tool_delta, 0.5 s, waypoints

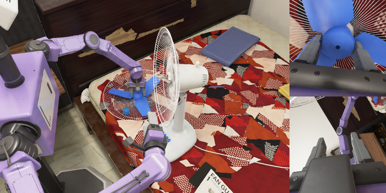R -32 798 610, -10 21 97, -30 93 -23, 56. L -121 1301 1228, 0 100 1, -100 0 7, 67. Base. Camera 1361, -4 73 68, 100 6 0

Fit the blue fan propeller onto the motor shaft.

R499500500 L555516432521497486490
